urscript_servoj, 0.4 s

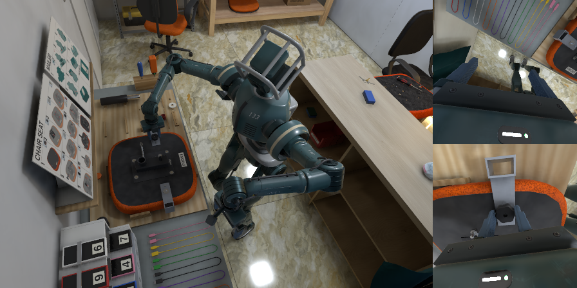R joints 83 61 -96 103 84 -79 139, 443 -307 114, 0 0 -100, -99 11 0, 39. L joints -29 130 36 89 124 -91 21, 449 366 385, 0 0 -100, 0 -100 0, 110. Torso joints 450. Base. Camera 732 640 1277, -37 -50 -78, -85 52 7
servoj([1.4487, 1.0727, -1.6814, 1.8053, 1.4603, -1.3725, 2.4272]) # right
rq_move(165) # right
servoj([-0.5026, 2.2618, 0.6278, 1.5594, 2.1627, -1.5837, 0.3731]) # left
rq_move(0) # left
set_torso([0.450])
set_base([0.000, 0.000, 0.0000])

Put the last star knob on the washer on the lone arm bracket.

servoj([1.4561, 1.0766, -1.6750, 1.8116, 1.4666, -1.3843, 2.4445]) # right
rq_move(140) # right
set_base([0.000, 0.000, -0.0004])
